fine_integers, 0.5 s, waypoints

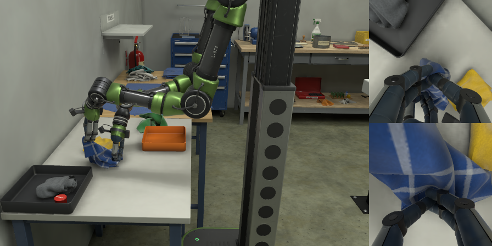R 510 32 21, 14 1 -99, -8 -100 -2, 0, tips 0 -1 144, 12 1 147, -12 1 146. L 603 87 137, 21 0 -98, 52 -85 11, 0, tips 0 6 146, 12 -5 148, -12 -4 147. Base. Camera 221 1305 686, 0 -93 -37, -100 -1 1
51041,3193,2092,-31191,1295,-2185,0,0,-112,14415,1152,82,14653,-1151,134,14603,60283,8733,13669,29528,8409,3093,0,0,610,14563,1152,-475,14789,-1152,-360,14712,0,0,0

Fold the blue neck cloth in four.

50841,3192,1892,-31189,1294,-2187,0,0,1789,13272,1151,-1590,13738,-1151,-1359,13818,60316,8742,13642,29530,8409,3093,0,0,-1622,13310,1151,1573,13716,-1151,1423,13756,-8,4,0
